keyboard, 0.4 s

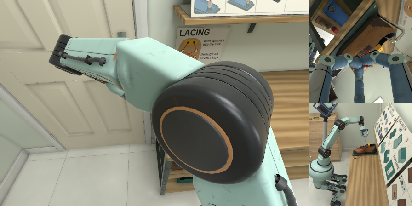R -35 336 378, 67 70 25, 63 -72 29, 1, tips 0 -5 130, 10 3 133, -10 2 132. Base. Head -5 46. Camera 1305, 0 72 70, 100 0 0

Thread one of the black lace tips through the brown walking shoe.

> a47 r24 s9 k2 q12 j6 x1
